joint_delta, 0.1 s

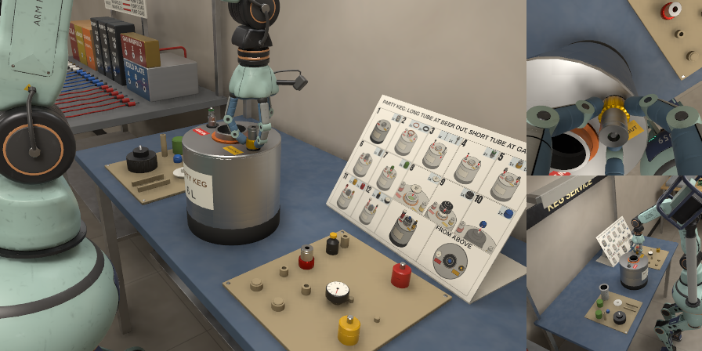R joints 8 0 119 2 52 150, 357 -47 226, 0 1 -100, -94 -35 -1, 24, tips 0 -20 147, 18 9 146, -17 11 146. Torso joints 222. Base. Camera -136 -755 556, 53 73 -43, 81 -59 1

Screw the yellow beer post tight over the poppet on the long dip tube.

R498500500496500656485t500514494i485492492m514490492
